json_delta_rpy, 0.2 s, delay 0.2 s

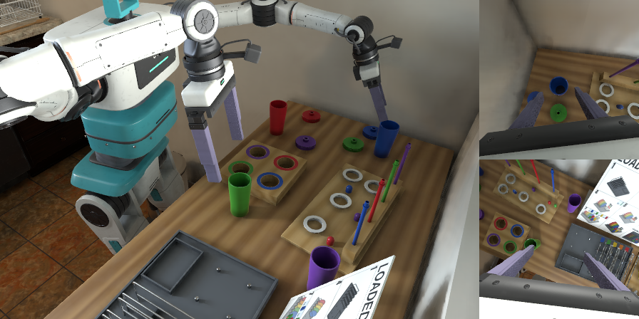R 422 -251 1147, 18 1 -98, 1 -100 -1, 128. L 741 272 1016, 45 2 -89, 5 -100 1, 80. Base. Camera 619 -782 1578, -24 75 -62, 95 31 1

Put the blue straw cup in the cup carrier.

{"left": {"position": {"x": 7.2, "y": 0.8, "z": -3.0}, "rotation": {"roll": 0.1, "pitch": -0.4, "yaw": -0.2}}}
